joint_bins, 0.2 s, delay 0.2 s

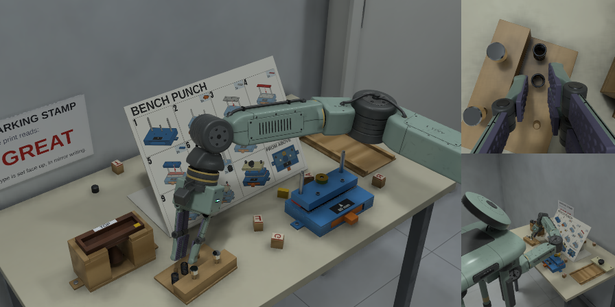R joints 13 94 -85 76 110 -73 141, 760 365 852, -8 46 -88, 98 17 0, 20. Torso joints 589. Base. Camera 171 993 1657, 50 -66 -55, -80 -60 -1

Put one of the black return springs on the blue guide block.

128 126 127 129 126 129 128 42 128 128 128 128
